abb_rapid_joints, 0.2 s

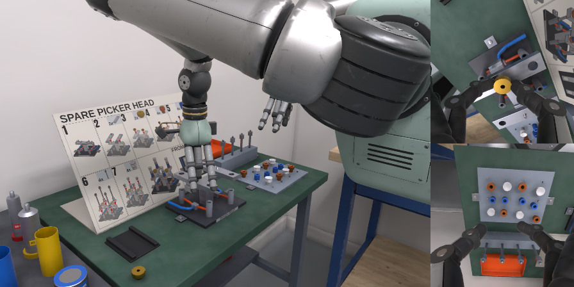R joints 133 51 -132 120 -71 18 55, 464 -294 176, 1 0 -100, -14 99 0, 42, tips 0 -32 145, 23 102 130, 0 29 146, -23 102 130. L joints 111 19 -115 106 -67 13 -38, 493 69 115, 1 0 -100, 83 -55 1, 19, tips 0 20 144, 23 -96 134, 0 -17 146, -23 -96 135. Torso joints 760. Base. Camera -47 613 463, 62 -71 -33, -75 -66 2
T_ROB_R: MoveAbsJ [132.5,50.5,-132.2,119.6,-71.0,18.0,54.7], vmax, fine, tool0;
T_ROB_R: g_MoveTo 42.4;
T_ROB_R: Set_thumb [0.0,-31.5,144.6];
T_ROB_R: Set_index [23.0,101.6,130.2];
T_ROB_R: Set_middle [0.0,28.6,146.2];
T_ROB_R: Set_ring [-23.0,101.6,130.2];
T_ROB_L: MoveAbsJ [110.7,19.2,-115.1,105.9,-67.2,13.4,-38.3], vmax, fine, tool0;
T_ROB_L: g_MoveTo 19.2;
T_ROB_L: Set_thumb [0.0,19.9,144.5];
T_ROB_L: Set_index [23.0,-96.1,134.4];
T_ROB_L: Set_middle [0.0,-17.0,145.9];
T_ROB_L: Set_ring [-23.0,-96.0,134.7];
Set_torso [760.4];
Set_base [0.0,0.0,0.0];

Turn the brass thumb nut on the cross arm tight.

T_ROB_R: MoveAbsJ [132.5,50.6,-132.2,119.7,-71.0,18.0,54.7], vmax, fine, tool0;
T_ROB_R: g_MoveTo 42.6;
T_ROB_R: Set_thumb [0.0,-31.1,144.5];
T_ROB_R: Set_index [23.0,103.3,129.3];
T_ROB_R: Set_middle [0.0,28.1,146.5];
T_ROB_R: Set_ring [-23.0,103.3,129.3];
T_ROB_L: MoveAbsJ [111.5,18.9,-115.8,106.1,-66.4,14.0,-47.3], vmax, fine, tool0;
T_ROB_L: g_MoveTo 4.2;
T_ROB_L: Set_thumb [0.0,-9.4,129.4];
T_ROB_L: Set_index [23.0,-89.1,138.9];
T_ROB_L: Set_middle [0.0,23.5,120.8];
T_ROB_L: Set_ring [-23.0,-89.0,139.8];
Set_base [0.0,-0.1,0.0];
